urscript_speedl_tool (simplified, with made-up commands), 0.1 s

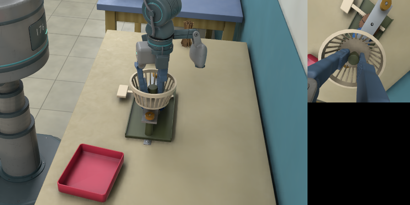R 44 652 921, 1 100 1, 98 -1 17, 26. Camera 771, 3 60 80, 100 -5 0

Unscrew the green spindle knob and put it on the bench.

speedl(in_tool([0.033, 0.007, 0.000, 0.04, -0.05, -2.23]), a=5)
rq_move(255)
